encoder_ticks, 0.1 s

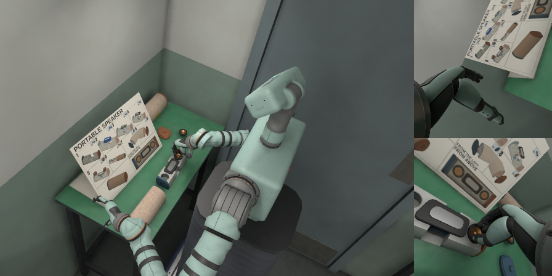R joints 7 27 -39 121 26 -106 93, 362 -162 58, 0 0 -100, 97 -23 0, 17, tips 13 25 105, 18 55 105, 3 54 105. L joints -3 60 -27 119 -10 -31 59, 436 299 134, 61 8 -79, -73 45 -51, 81, tips 13 10 103, 18 -89 104, 3 -89 105. Torso joints 356. Base. Camera -11 800 1263, 18 -67 -72, -89 -43 18
2129,2359,1607,3424,2348,846,3103,17,13,25,105,18,55,105,3,54,105,2018,2728,1741,3405,1940,1693,2717,81,13,10,103,18,-89,104,3,-89,105,356,0,0,2048

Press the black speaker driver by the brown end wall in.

2130,2360,1607,3423,2348,848,3103,17,13,24,105,17,54,106,3,54,105,2018,2727,1741,3405,1939,1694,2717,81,13,10,103,18,-89,104,3,-89,105,356,0,0,2048
